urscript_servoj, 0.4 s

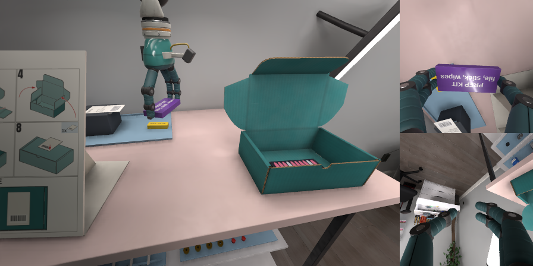R joints 76 72 -75 132 36 -74 -2, 492 -206 963, 70 0 -71, -1 100 -1, 33, tips 0 -26 146, 12 24 146, -12 25 147. L joints 85 97 -87 114 96 -73 64, 383 409 942, 1 4 -100, -88 -48 -3, 105, tips 0 64 145, 12 -59 146, -12 -58 146. Torso joints 481. Base. Head 45 28. Camera 173 65 1063, 62 62 -47, 71 -71 0
servoj([1.3304, 1.2519, -1.3085, 2.3107, 0.6359, -1.2891, -0.0309]) # right
rq_move(188) # right
set_thumb([0.000, -0.026, 0.146]) # right
set_index([0.012, 0.024, 0.146]) # right
set_middle([-0.012, 0.025, 0.147]) # right
servoj([1.4866, 1.6867, -1.5121, 1.9956, 1.6673, -1.2760, 1.1152]) # left
rq_move(43) # left
set_thumb([0.000, 0.064, 0.145]) # left
set_index([0.012, -0.059, 0.146]) # left
set_middle([-0.012, -0.058, 0.146]) # left
set_torso([0.481])
set_base([0.000, 0.000, 0.0000])
set_head([0.7847, 0.4882])

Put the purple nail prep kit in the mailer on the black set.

servoj([1.3301, 1.2524, -1.3082, 2.3103, 0.6359, -1.2877, -0.0314]) # right
set_index([0.012, 0.025, 0.146]) # right
set_middle([-0.012, 0.025, 0.146]) # right
servoj([1.5889, 1.4512, -1.5296, 2.1835, 1.5561, -1.3217, 1.1735]) # left
rq_move(72) # left
set_thumb([0.000, 0.051, 0.147]) # left
set_index([0.012, -0.047, 0.147]) # left
set_middle([-0.012, -0.048, 0.148]) # left
set_base([0.000, 0.000, 0.0001])
